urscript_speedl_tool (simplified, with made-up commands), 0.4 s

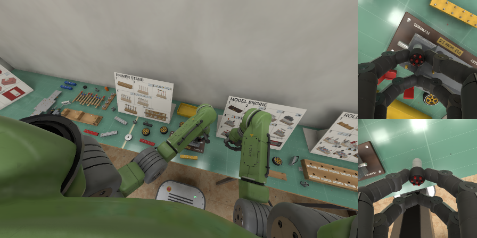R 279 655 241, -1 100 0, 86 1 -50, 13, tips 18 -14 146, 18 15 146, -18 5 142, -18 -5 142. L 118 727 313, 0 100 -1, -96 -1 -27, 13, tips 19 14 145, 18 -15 145, -18 -5 142, -18 5 142. Base. Camera 846, 0 85 52, 100 0 0

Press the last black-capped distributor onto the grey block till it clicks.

right: speedl(in_tool([0.000, 0.000, 0.000, 0.00, 0.00, 0.00]), a=5)
right: rq_move(255)
right: set_thumb([0.000, 0.000, 0.000])
right: set_index([0.000, 0.000, 0.000])
right: set_middle([0.000, 0.000, 0.000])
right: set_ring([0.000, 0.000, 0.000])
left: speedl(in_tool([0.000, -0.002, -0.011, 0.00, 0.00, 0.00]), a=5)
left: rq_move(255)
left: set_thumb([0.000, 0.000, 0.000])
left: set_index([0.000, 0.004, -0.005])
left: set_middle([0.000, 0.000, 0.000])
left: set_ring([0.000, 0.000, 0.000])
set_base([0.000, 0.000, 0.000])
